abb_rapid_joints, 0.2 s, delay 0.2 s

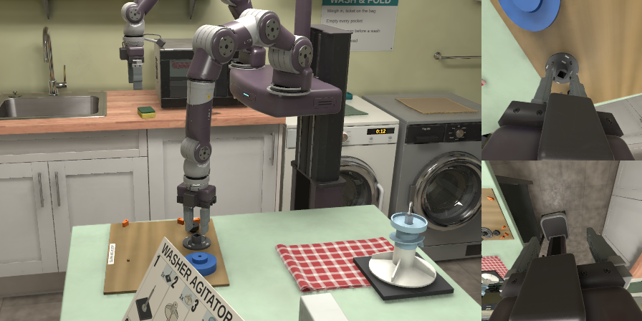R joints -3 19 20 95 0 45 3, 459 -167 356, 0 0 -100, 0 -100 0, 94. L joints 26 59 30 86 -2 6 24, 383 345 59, 0 0 -100, 74 -67 0, 36. Torso joints 934. Base. Camera 734 1714 761, -31 -89 -34, -95 32 2
T_ROB_R: MoveAbsJ [-3.2,19.3,20.5,95.2,-0.4,44.8,3.5], vmax, fine, tool0;
T_ROB_R: g_MoveTo 94.0;
T_ROB_L: MoveAbsJ [25.8,58.7,29.7,85.8,-2.1,5.8,24.4], vmax, fine, tool0;
T_ROB_L: g_MoveTo 36.4;
Set_torso [934.2];
Set_base [0.0,0.0,0.0];

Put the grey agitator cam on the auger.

T_ROB_L: MoveAbsJ [25.9,59.9,30.3,84.4,-1.6,5.0,34.2], vmax, fine, tool0;
Set_base [0.1,0.0,0.0];
